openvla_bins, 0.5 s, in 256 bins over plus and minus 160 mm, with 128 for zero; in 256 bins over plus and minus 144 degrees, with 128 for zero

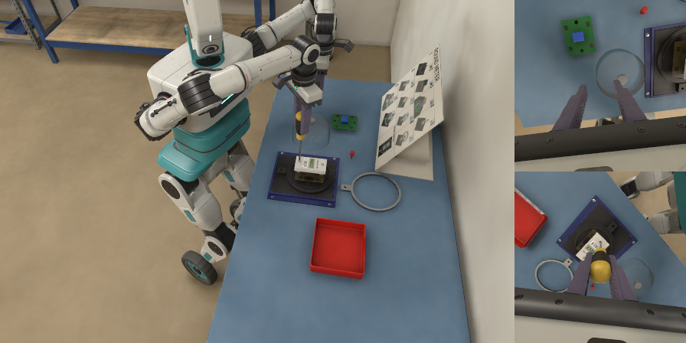R 134 -137 1210, 5 67 74, -41 -67 62, 29. L 219 -280 1414, 5 66 75, -20 74 -64, 50. Base. Camera 1057, -5 -66 -75

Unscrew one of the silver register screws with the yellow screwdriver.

126 129 128 131 165 169 0 128 128 128 128 128 128 100 128 128 128
